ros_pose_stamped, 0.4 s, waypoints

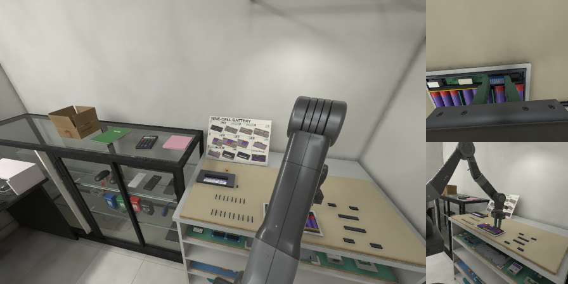R 547 -144 895, 0 0 -100, 17 -99 0, 29. Base. Camera -84 34 1552, 80 33 -50, 38 -93 0
pose: {position: {x: 0.5467, y: -0.1443, z: 0.8953}, orientation: {x: -0.996, y: -0.086, z: -0.001, w: 0.001}}
gripper: {position: 0.0287}
base: {forward: 0.0000, left: 0.0000, turn_left: 0.000}

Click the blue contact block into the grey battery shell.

pose: {position: {x: 0.5467, y: -0.1436, z: 0.8855}, orientation: {x: -0.996, y: -0.090, z: 0.002, w: -0.001}}
gripper: {position: 0.0177}
base: {forward: 0.0004, left: 0.0004, turn_left: 0.001}
